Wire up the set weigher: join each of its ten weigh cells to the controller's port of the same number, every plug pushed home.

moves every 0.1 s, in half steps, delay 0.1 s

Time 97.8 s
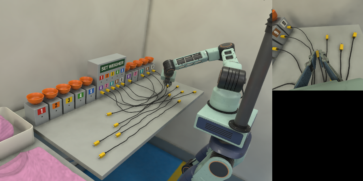C525 R576658632517571569597500475013e644576580

R452470506500464500500
R454478506500462502500
R456486507500462502500
R457492509500464500500
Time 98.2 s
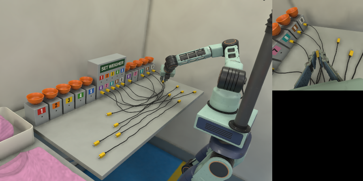C525 R566652633499571571600500501013e648570578

R455496511500464500500
R457498511500464500500e519504495
R457500511500462502500e521508495
R457504511499462502500
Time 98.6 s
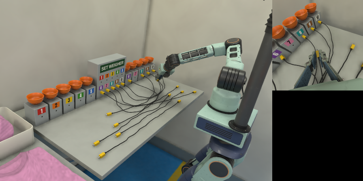C525 R556650635481571568596499528013e651569577

R460508512498464500500
R458508513500464500500
R454508514500464500500
R455510516500464500500
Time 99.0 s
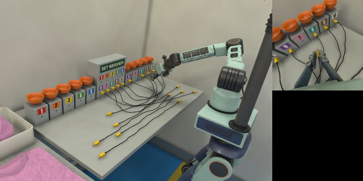C525 R547652638462571559584500554013e652569576

R453514518500464500500
R448514522500464502500
R445514527500470502500
R447512528500476500500e439494513
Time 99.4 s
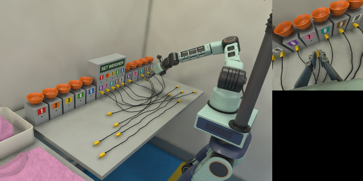C525 R536655642448571547567500575013e645567578

R455510524e450508513
R468506519500496500500e465510509
R484502510e483506504
Re496502501
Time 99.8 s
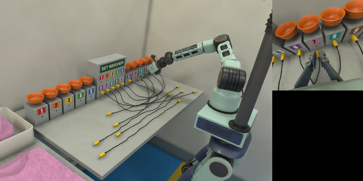C525 R526657647443571540558500581013e634567580

hold
hold
R493500504
R484502508500502500500
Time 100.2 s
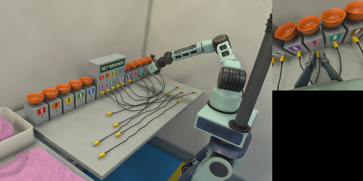C525 R526657648443571540558500582013e633567580

R478502512
R477500514
R475500517
R470500518502500501500
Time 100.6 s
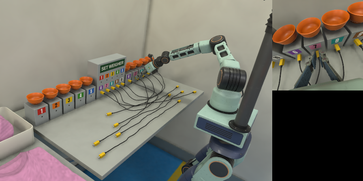C525 R522657650443572541559500581013e629569581

R473500515
hold
R487498507
R499500502
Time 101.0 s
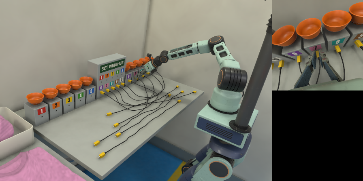C525 R521657651444572541559500581013e627569582

R500500500501500504500e513508501
Re509512502
hold
hold
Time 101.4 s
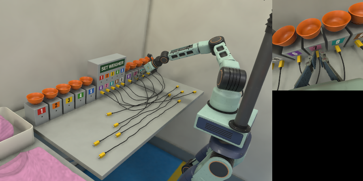C525 R521657651443571541559500581013e628570582

R498498500500498500515
hold
hold
hold
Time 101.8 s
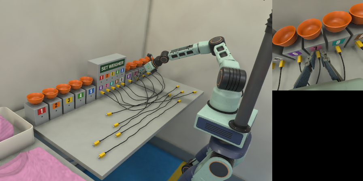C525 R520657651443572540558500581025e629571582

hold
hold
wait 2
R509488496
R522474490
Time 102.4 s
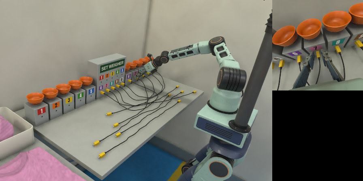C525 R521657651443572540558500581028e629571582

R544466487500502502500
R564468484500506500500e554454478
R582474481500518500500e561456474
R588484480498530500500e566474475
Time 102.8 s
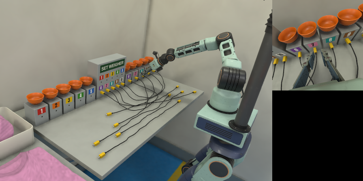C525 R532650648444571543561500579028e637563579

R584492481498538500500e565494479
R575494485500538500500e554506484
R567496489500538498500e540508488
R563498490500538498500
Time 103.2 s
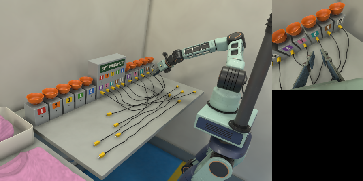C525 R549648644458571556580500560028e651560574

R563498490500538500500
R562500490500538500500
R560502491500540500500
R556502492500538498500
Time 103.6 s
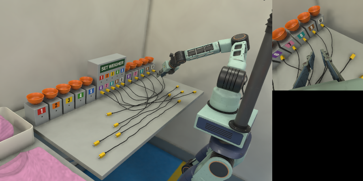C525 R563647642475571566594501535028e656561572

R556504492500538498500
R556504492500538498500
R554504492500538498500
R554502494500538498500
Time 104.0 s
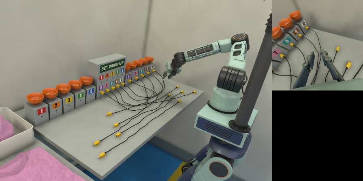C525 R575648640495571570600500507028e656561572

R556504494500538500500e493508506
R556504494500538500500e495510505
R558506493500538498500e491508506
R559506495500538498500
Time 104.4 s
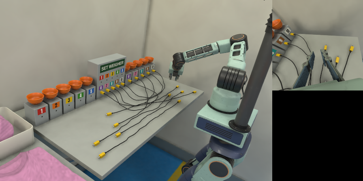C525 R588648638515571569598501478028e655562573

R561506495500538500500
R563506494500538500500
R567508495500540498500
R571510494500540498500e505514503
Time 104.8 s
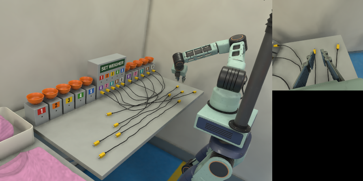C525 R603650637536571561586500448028e654563574

R577512493500538498500e514516498
R583516493500536500500e519514495
R581522494500528500500e529514491
R575528493500516500500e534514487
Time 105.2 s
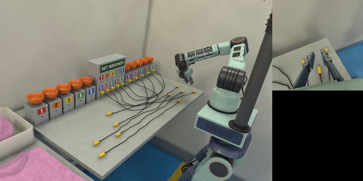C525 R618653636549571550571500430028e657566573

R550532493500506500500e525516492
R526532495
R510522498
R502506500
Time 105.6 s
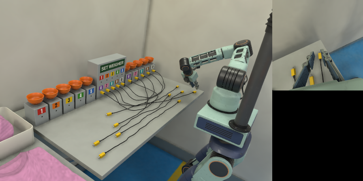C525 R628660635552571548568500426028e662569571

hold
hold
R501516498500492500500
R505530495500484500500
R504532493500484500500
